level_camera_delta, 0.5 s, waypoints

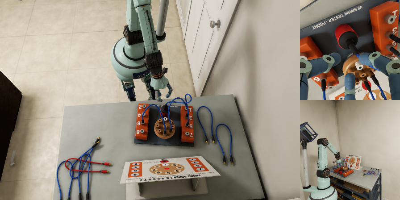R 66 1037 603, 19 94 -26, 56 -33 -76, 33, tips 0 -25 147, 21 12 147, -21 12 147. Base. Camera 1213, 0 87 49, 100 0 0

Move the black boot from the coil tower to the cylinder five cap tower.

R522558473504500503499i500500500m500501500 B500500500
